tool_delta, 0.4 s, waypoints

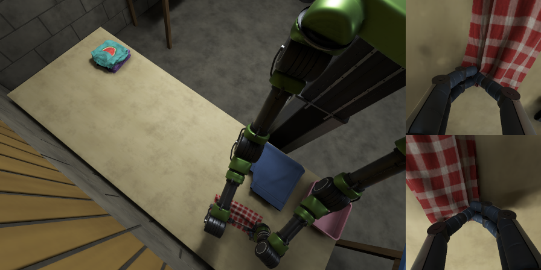R 154 1092 -15, -2 100 -4, -52 -4 -85, 0, tips 0 -5 144, 12 3 146, -12 4 146. L 350 1093 -114, -1 100 -4, 37 4 93, 0, tips 0 8 145, 12 -2 146, -12 -3 147. Base. Camera 1113, 8 93 35, 100 -8 0

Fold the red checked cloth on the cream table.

R499488474475500498501t500522487i500483491m500481490 L496508473525502506500t500475485i500517491m500519490 B500500500
